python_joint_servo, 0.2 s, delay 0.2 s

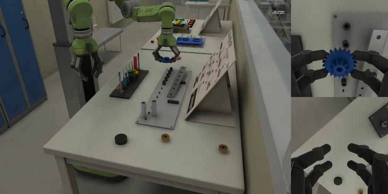R joints 59 -21 67 71 110 160 -2, 277 -518 170, 0 0 -100, 59 80 0, 30, tips 18 -23 146, 18 23 147, -18 23 147, -18 -23 146. L joints -35 15 34 51 137 124 -9, 494 -91 84, 0 0 -100, 100 -1 0, 41, tips 19 29 130, 18 -28 130, -18 -28 130, -18 28 130. Torso joints 827. Base. Camera 749 -1266 544, -27 83 -49, 96 29 -3
right.servo_j([1.023, -0.370, 1.177, 1.234, 1.917, 2.785, -0.042])
right.gripper.move(0.030)
right.move_thumb(0.018, -0.023, 0.146)
right.move_index(0.018, 0.023, 0.147)
right.move_middle(-0.018, 0.023, 0.147)
right.move_ring(-0.018, -0.023, 0.146)
left.servo_j([-0.611, 0.263, 0.599, 0.883, 2.383, 2.165, -0.156])
left.gripper.move(0.041)
left.move_thumb(0.019, 0.029, 0.130)
left.move_index(0.018, -0.028, 0.130)
left.move_middle(-0.018, -0.028, 0.130)
left.move_ring(-0.018, 0.028, 0.130)
torso.move(0.827)
base.move(0.000, 0.000, 0.000)

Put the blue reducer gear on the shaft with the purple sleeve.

left.servo_j([-0.799, 0.266, 0.631, 0.903, 2.330, 2.259, -0.026])
left.gripper.move(0.026)
left.move_thumb(0.019, 0.023, 0.128)
left.move_index(0.018, -0.019, 0.126)
left.move_middle(-0.018, -0.020, 0.127)
left.move_ring(-0.018, 0.019, 0.127)
